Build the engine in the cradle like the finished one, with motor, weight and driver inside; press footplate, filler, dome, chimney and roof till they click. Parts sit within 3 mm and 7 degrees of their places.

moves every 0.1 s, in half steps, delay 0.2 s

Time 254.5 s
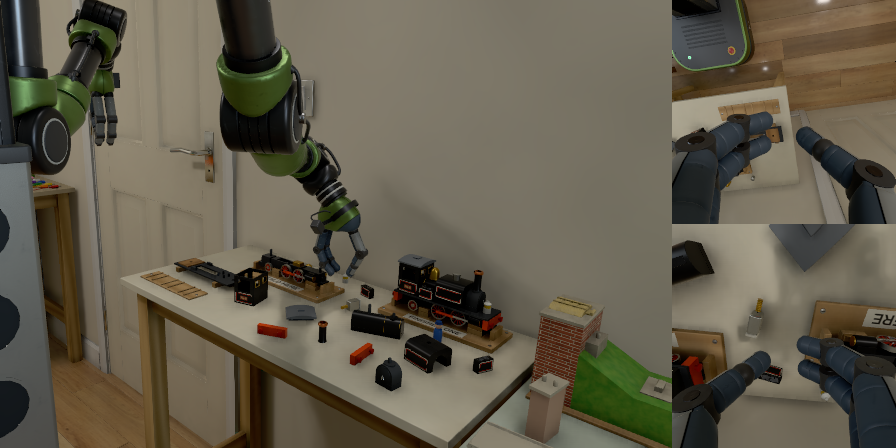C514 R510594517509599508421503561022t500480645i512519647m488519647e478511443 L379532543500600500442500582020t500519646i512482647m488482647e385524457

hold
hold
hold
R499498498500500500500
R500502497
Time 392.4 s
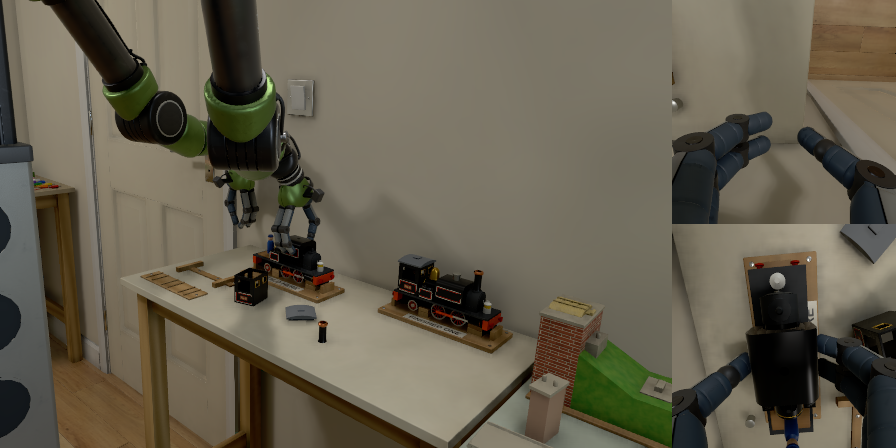C514 R484588545509599490435498424049t500467645i512533646m488533646e469519451 L442591604499600500429500570022t500521646i512481646m488481646e413518517

R499512498
R499516498
R499514498t500508499i500493499m500493499
Rt500503500i500498500m500498500
Rt500499500i500501500m500501500
Rt500498500i500502500m500502500
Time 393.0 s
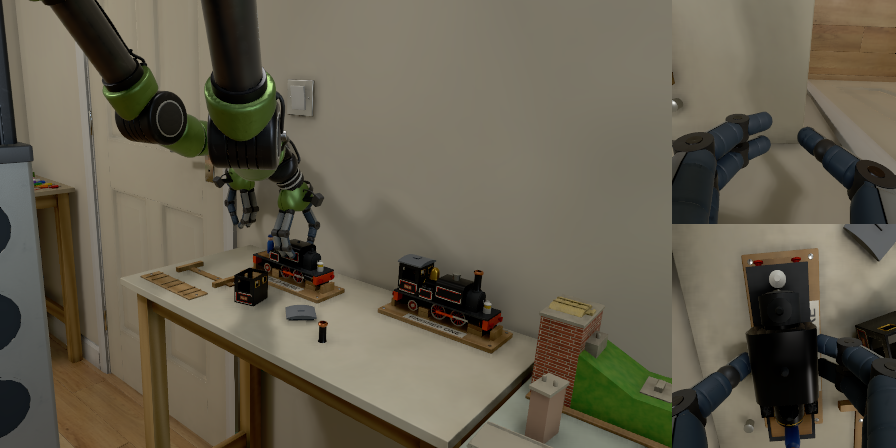C514 R484591545509599490435498424049t500467645i512533646m488533646e468518452 L442591604499600500429500570022t500521646i512481646m488481646e413518517

R501494494t500497500i500503500m500503500
R503470490500502500500t500496500i500504500m500504500
R512446482502506499500t500496500i500504500m500504500 L504496495
R529436452504518499500 L521490478
R550444419504530499500t500501500i500499500m500499500 L544486458
R566458393506540501500t500505500i500496500m500496500 L570490437
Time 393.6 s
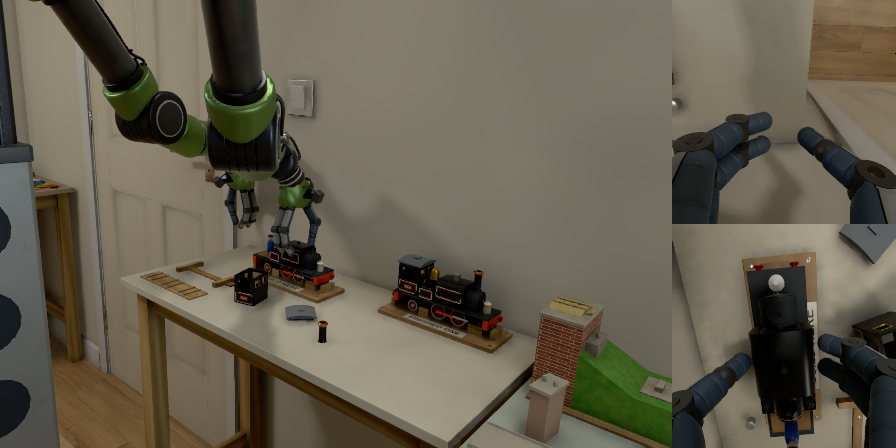C514 R485585543509599491433499426059t500461645i512538647m488538647e469522447 L442591604499600500429500570022t500521646i512481646m488481646e414519516

R572468384507542500500t500503500i500497500m500497500 L587500422
R575478382507542500500t500505500i500495500m500495500 L594520415
R573482383504542499500t500501500i500499500m500499500 L591536417
R573486383504544499500t500505500i500497500m500497500 L576552431499500498500
R573490383503542500500t500502500i500497500m500497500 L557558449
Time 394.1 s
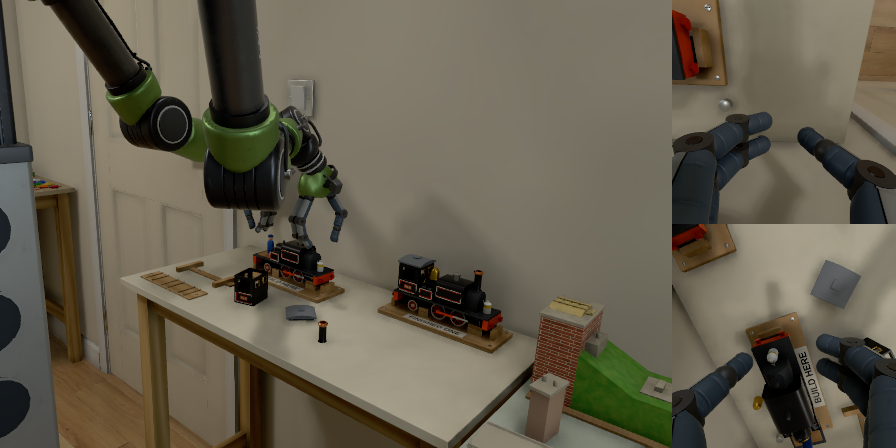C514 R500577521506600494414502448052t500465645i512534647m488534647e473532427 L459592589499600500429499570022t500521646i512481646m488481646e420520509

R573494383503542500500t500504500 L532542469
R573496383503542500500t500501500 L514522485
R572498381504542499500 L504504495
R572500381504540499500t500499500
R572502381504540502500
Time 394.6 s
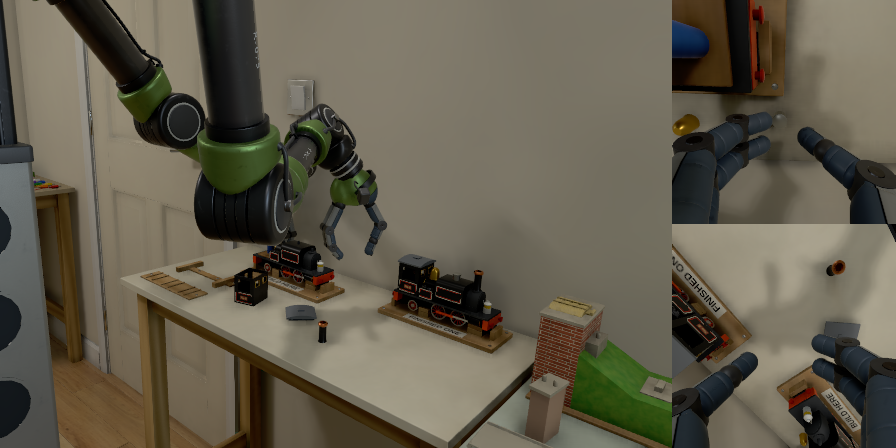C514 R514576498504600496403502475046t500469645i512532647m488532647e474536413 L468601581500600500429500570022t500520646i512481646m488481646e425519508

R572504384504540502500
R573508386504542502500
R571512387503540500500 L499498498
R564516394501538502500
R553516410501532502500
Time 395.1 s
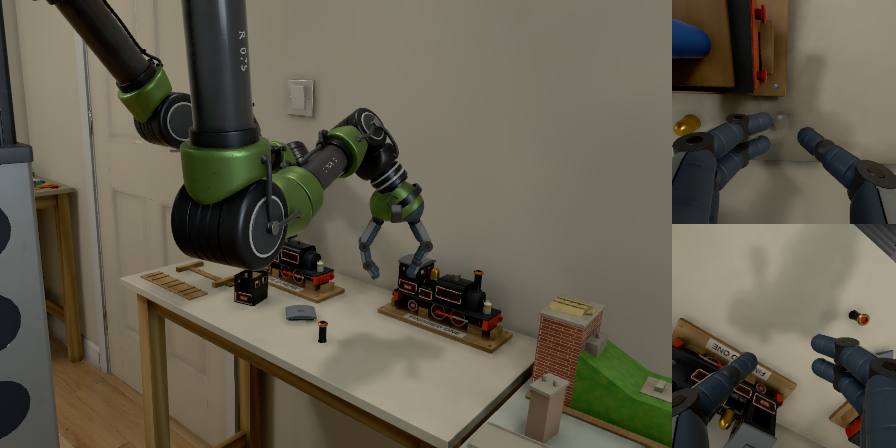C514 R532577470501600499400501510046t500468645i512531647m488531647e471538398 L468601581500600499429500570022t500520646i512481646m488481646e425519508

R535512443500522500500
hold
hold
hold
hold
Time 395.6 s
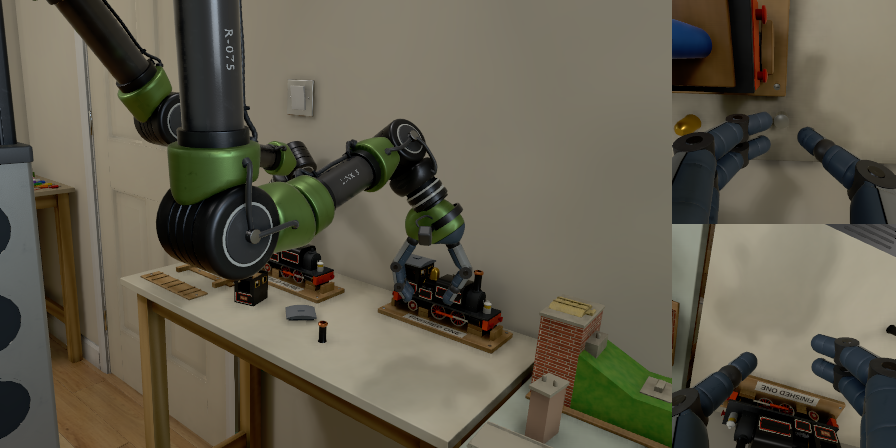C514 R541579456500600500404500528046t500468645i512531647m488531647e470538395 L469601581500600500429500570022t500520646i512481646m488481646e425519508

hold
hold
R497500500
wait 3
L497514500502500499500
L497530500
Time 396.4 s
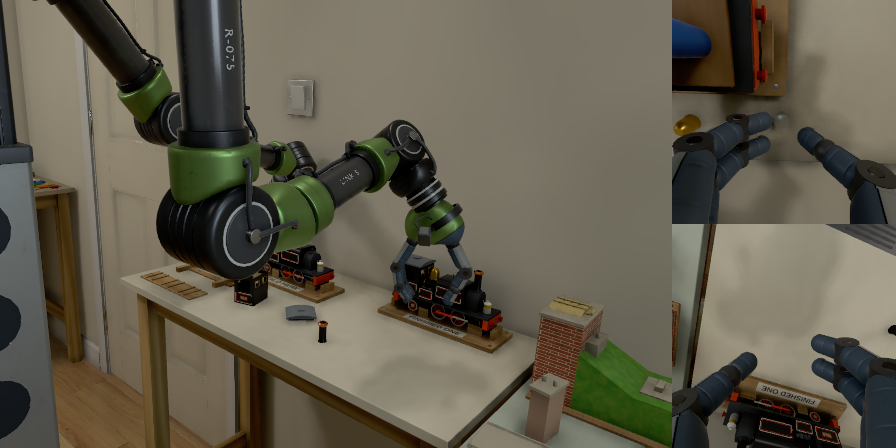C514 R541579456500600500404500528046t500468645i512531647m488531647e470538395 L469601581500600500429500570022t500520646i512481646m488481646e425519508

L497538500
L499532498t500496500i500503500m500504500
L498522497t500495500i500504500
Lt500495500i500504500m500505500
Lt500495500i500504500m500505500
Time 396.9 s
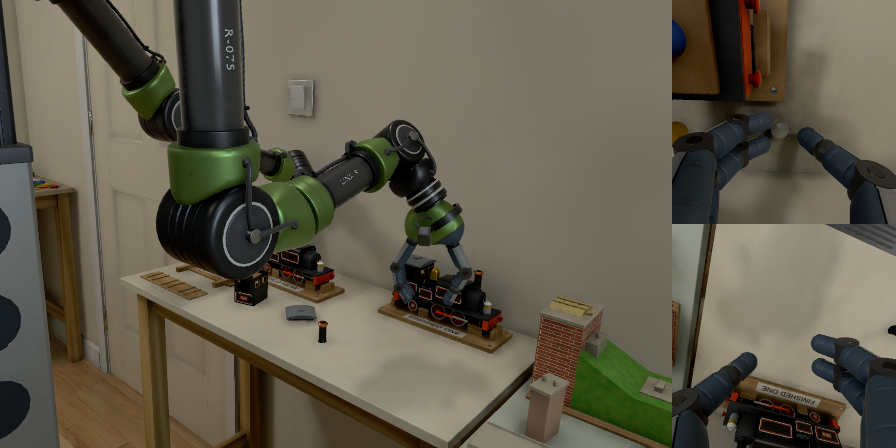C514 R541580456500600500404500528046t500468645i512531647m488531647e470538395 L468607581500600500429500570019t500519646i512482646m488483646e427516511

L498500497t500495500i500504500m500505500
Lt500495500i500504500m500504500
Lt500499500i500501500m500501500
Lt500496498i500502499m500502499
L499498498t500495497i500503498m500503498
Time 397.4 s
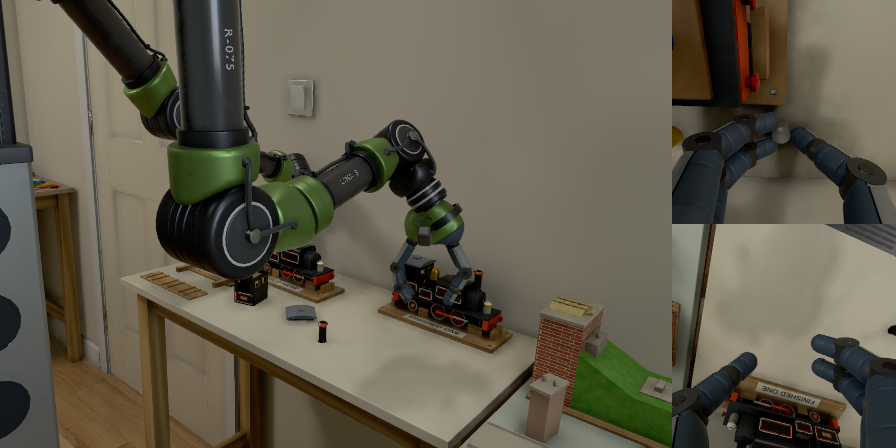C514 R541579456500600500404500528046t500468645i512531647m488531647e470538395 L468608581500600500429500570008t500513646i512487647m488488647e427516511

L499488498t500494497i500504498m500504498
L499470498
L498446497t500496499i500505499m500504499
L498428497
L498442497
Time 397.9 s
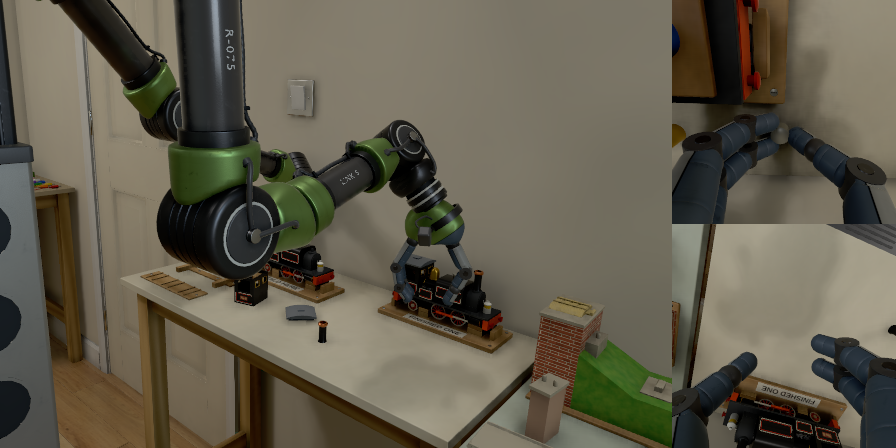C514 R541580456500600500404500528046t500468645i512531647m488531647e470538395 L468606581500600500429500570006t500511644i512487646m488489646e426517510

hold
hold
L500496500
hold
L500492497
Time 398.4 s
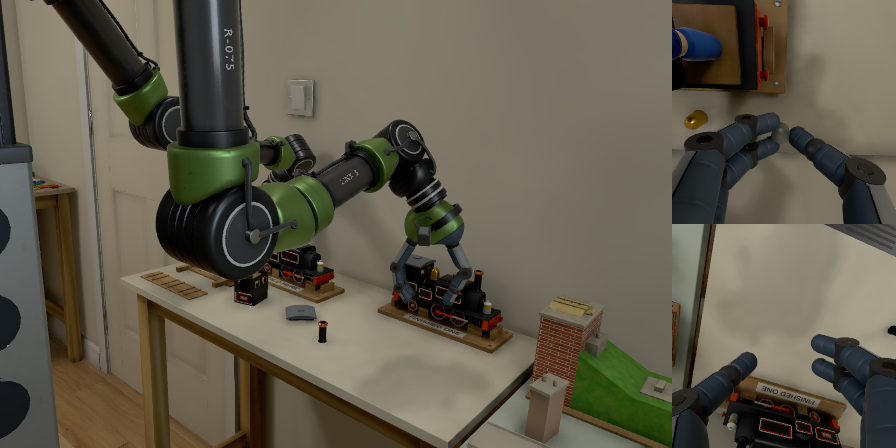C514 R541579456500600500404500528046t500468645i512531647m488531647e470538395 L468597581500600500429500570006t500512645i512488646m488489646e423520507

L504466485500502500500
L511438470500504500500
L521420448500506500500
L530422429497506500500
L536434413496506498500
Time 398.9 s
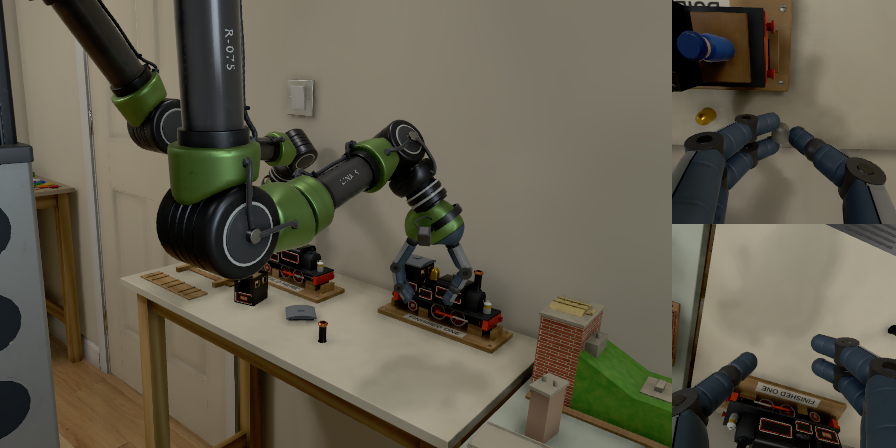C514 R541579456500600500404500528046t500468645i512531647m488531647e470538395 L469592579500600500430500571006t500512645i512488646m488489646e422522505

L541450404496508498500
L543470395496510498500
L544484394496510498500
L540498405496508498500
L533508419496506498500
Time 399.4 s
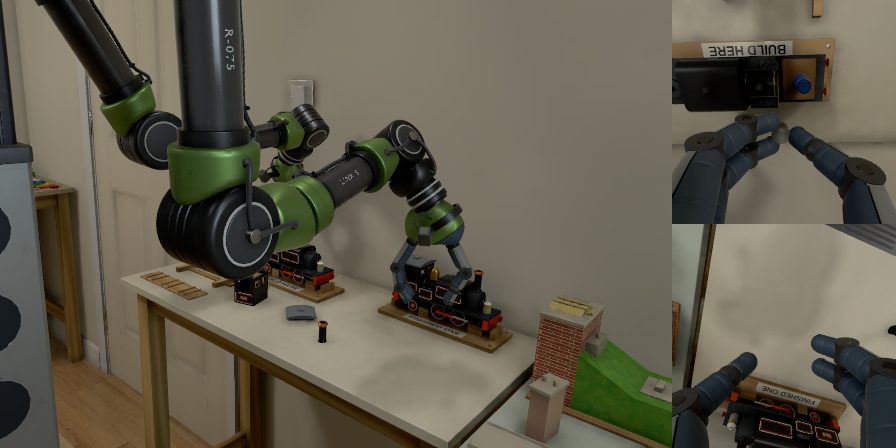C514 R541580456500600500404500528046t500468645i512531647m488531647e470538395 L478578558502600499434502575006t500512645i512488646m488489646e420527492

L520510449
L508506474
hold
hold
hold
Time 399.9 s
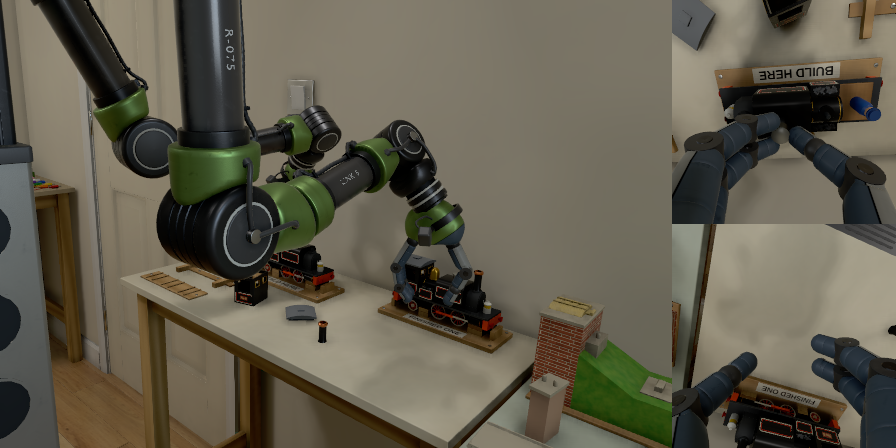C514 R541580456500600500404500528046t500468645i512531647m488531647e470538395 L484579545503600497437504578006t500512645i512488646m488489646e420529488

hold
hold
L498498501
hold
hold
L497500500
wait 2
L496506498
L496514498
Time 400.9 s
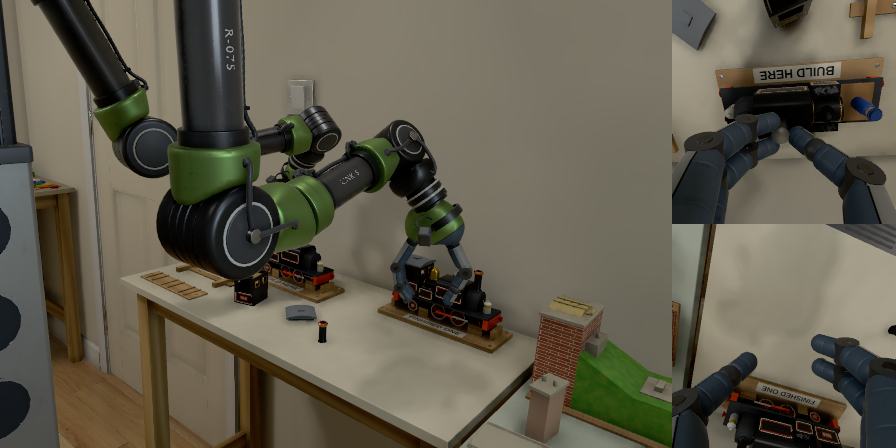C514 R541580456500600500404500528046t500468645i512531647m488531647e470538395 L484580545503600496437504577006t500512645i512488646m488489646e420529488

L496518498
L497516500
L499510498
hold
hold
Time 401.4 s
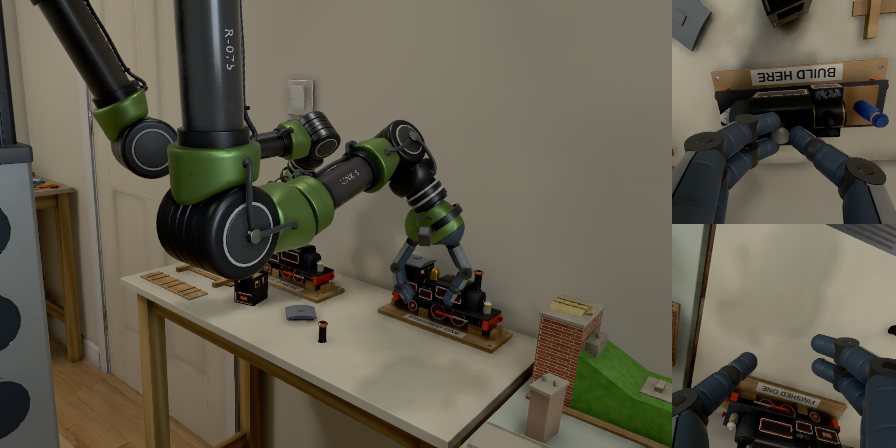C514 R541580456500600500404500528046t500468645i512531647m488531647e470538395 L484583545503600496437504577006t500512645i512488646m488489646e420529488

hold
L497500500
L497504500t500497499i500504498m500502499
Lt500499500i500501500m500501500
L499504498t500501500i500499500m500499500
L499502498t500502500i500498500m500498500
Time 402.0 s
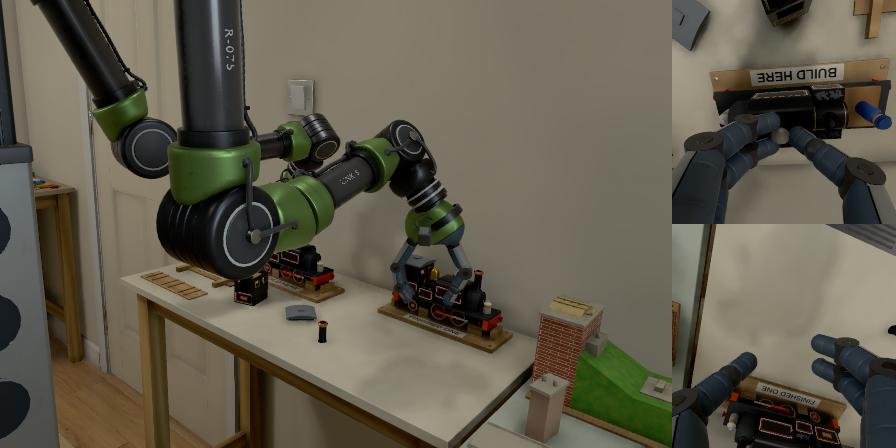C514 R541579456500600500404500528046t500468645i512531647m488531647e470538395 L484583545503600497437504578006t500512645i512488646m488489646e420529488

Lt500504500i500496500m500496500
Lt500505500i500495500m500495500
L497500500t500507501m500495500
Lt500507501m500496500
Lt500507501
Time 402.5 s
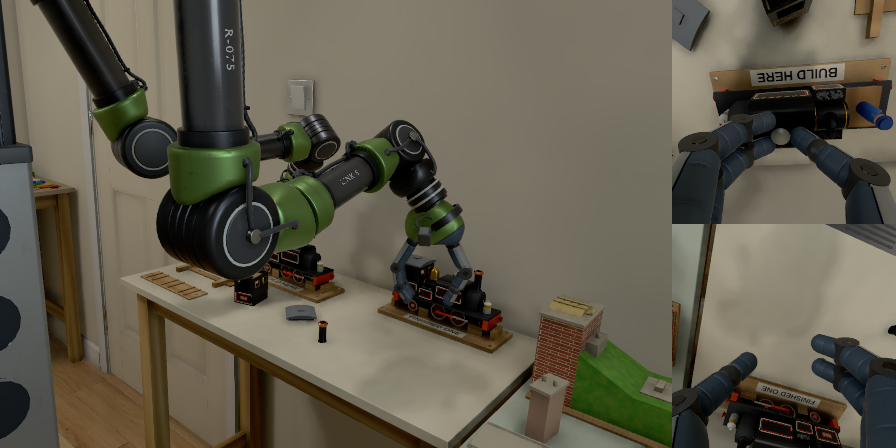C514 R541580456500600500404500528046t500468645i512531647m488531647e470538395 L484584545503600497437504578013t500514644i512484646m488485646e420529488

Lt500506501
L497498500t500505501
L499492498
L499484498t500503501
L499472498t500499500
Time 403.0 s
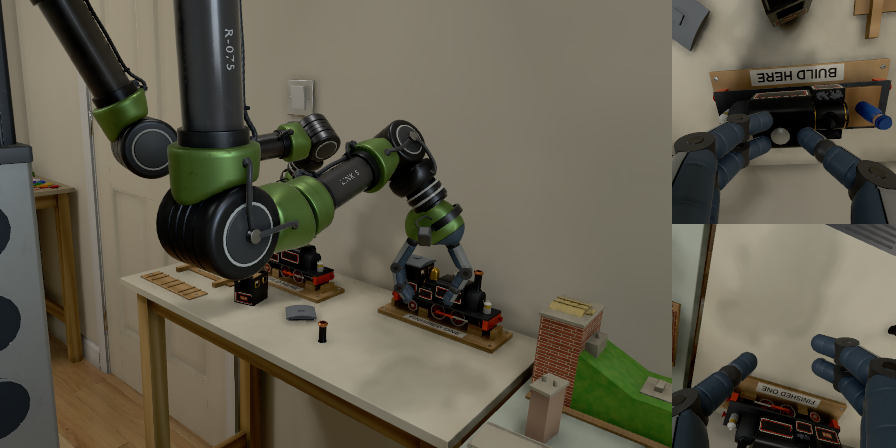C514 R541580456500600500404500528046t500468645i512531647m488531647e470538395 L484583545503600497437504578022t500521645i512482647m488482646e420529488

L500468497t500503500i500494500m500494500
L509472486501500502500t500509500i500487500m500487500
L519484472505500504500
L526492464506500505500
L526498464505500504500
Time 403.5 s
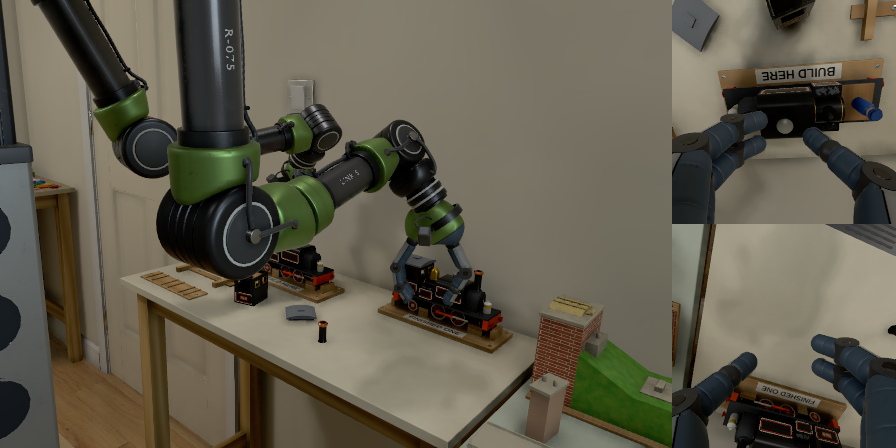C514 R541579456500600500404500528046t500468645i512531647m488531647e470538395 L485578543502600497437503578039t500529646i512473647m488473646e421529487

L518504474
L508512487501500502500
L499516496
L497518500
L499518498
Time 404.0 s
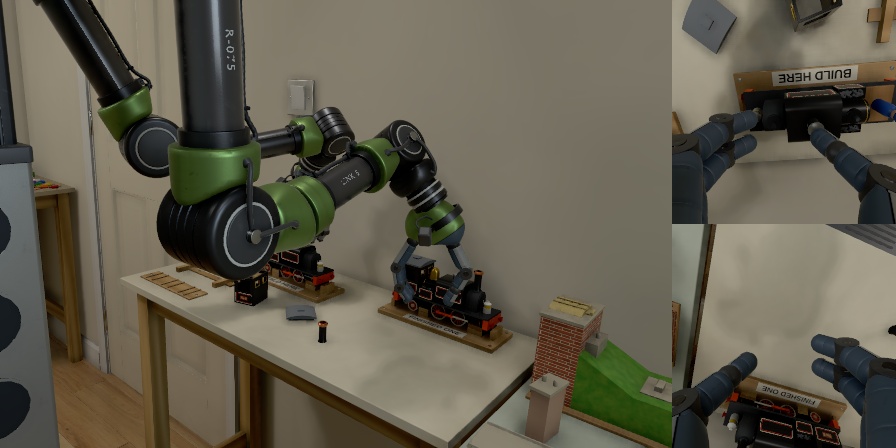C514 R541580456500600500404500528046t500468645i512531647m488531647e470538395 L489579538500600500437500578045t500532646i512469647m488469646e423528486

L498522497t500501500
L498528494
L498534494
L497538492
L495542494
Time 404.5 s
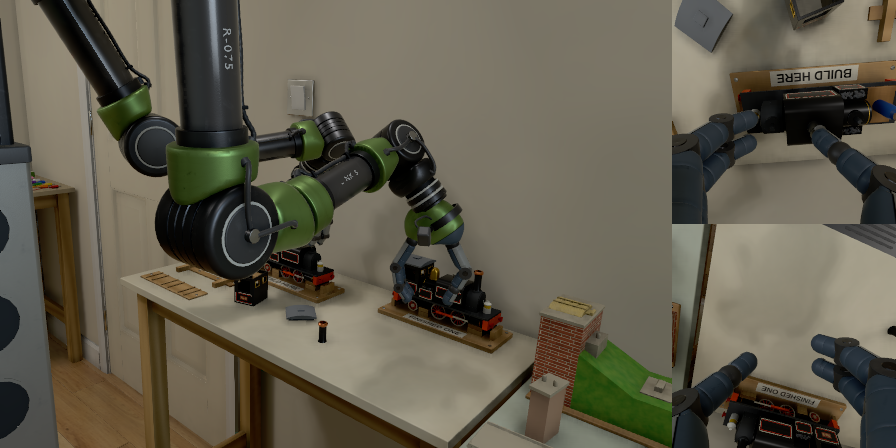C514 R541579455500600500404500528046t500468645i512531647m488531647e470538395 L489581538499600502437497577046t500533644i512469647m488469646e424527486

L495544494
L494544495t500499503
hold
L494544495489502495500
Lt500498504
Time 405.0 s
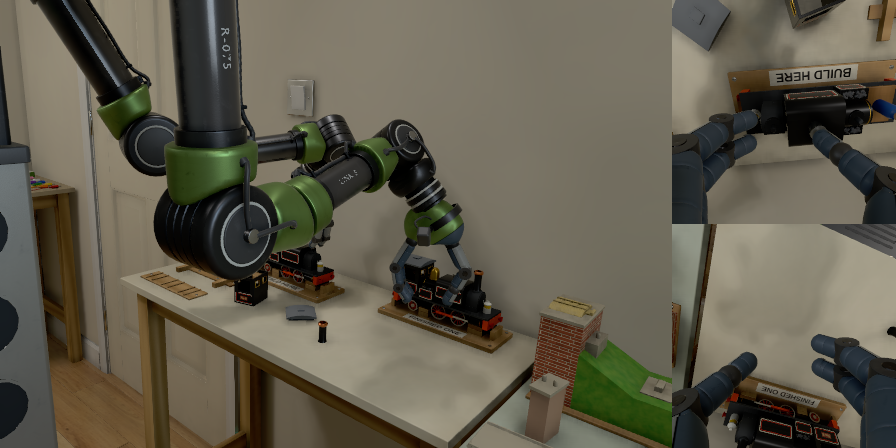C514 R541579455500600500404500528046t500468645i512531647m488531647e470538395 L489581538498600505437495577047t500533644i512469647m488469646e425527485

hold
R501500504500500500500 L493544497t500497504
L493544497
L492536499t500496503
L493526500
L494516502
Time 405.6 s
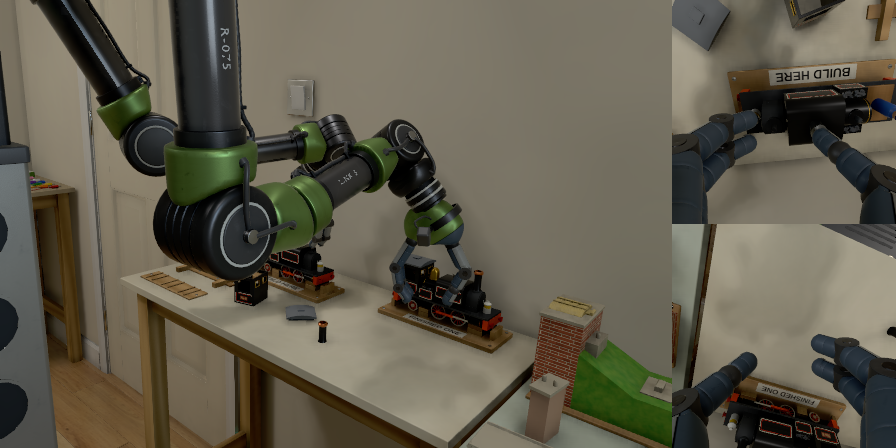C514 R541579455500600500404500528046t500468645i512531647m488531647e470538395 L490581538497600506437494577047t500533646i512469647m488469646e425527485

L494506502t500497501
L496496501
L495484504t500494499i500504500m500504500
L497474520495506496500t500496498i500505500m500505500
L496468540498512497500t500493498i500505500
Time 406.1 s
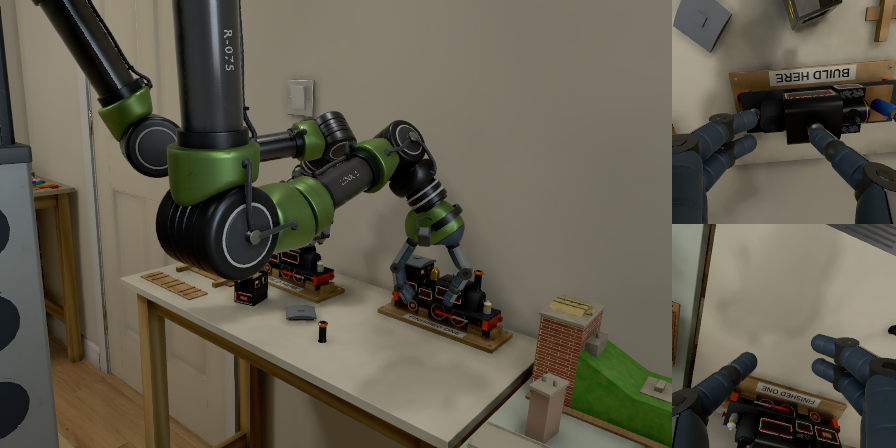C514 R541580456500600500404500528046t500468645i512531647m488531647e470538395 L489580539498600502437498578044t500531647i512469647m488469646e424528486

L496480567499518498500t500495499i500505500m500505500
L496502587499522498500i500505500m500504500
L497532596500522500500i500505500m500504500
L498556590500522500500t500498500i500501500m500501500
L498576573502518499500t500494498i500503499m500503499
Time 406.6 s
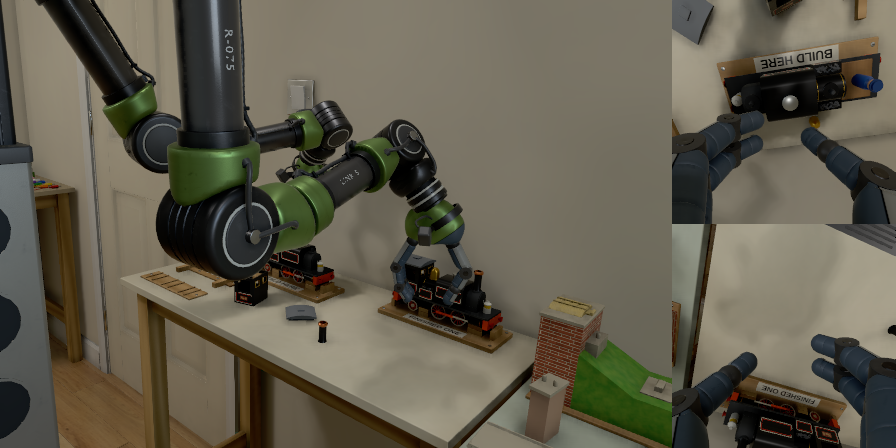C514 R541579456500600500404500528046t500468645i512531647m488531647e470538395 L489577551500600500446500584029t500523646i512476647m488476646e426525492

L498588556502514499500t500499500i500501500m500501500
L498586538502510499500t500501500m500502500
L498578524502508499500m500501501
L498550511
L498524504
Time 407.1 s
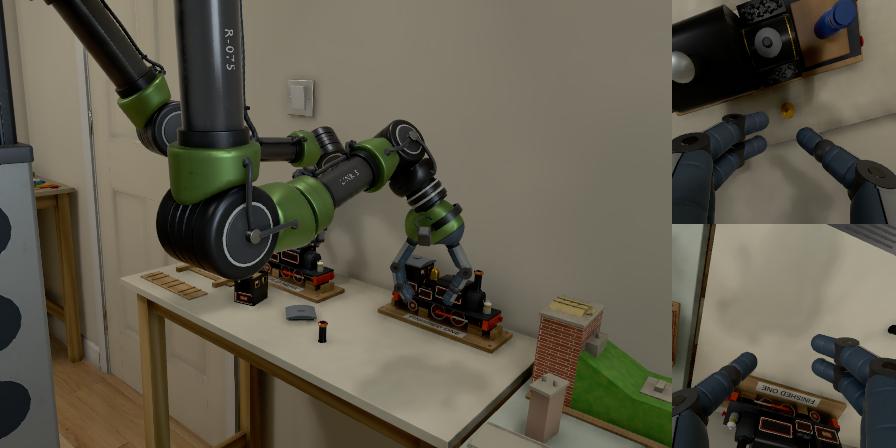C514 R541579456500600500404500528046t500468645i512531647m488531647e469538395 L489594565499600500456500590025t500521645i512479646m488478646e429520499

hold
hold
hold
L499520498
L499542498
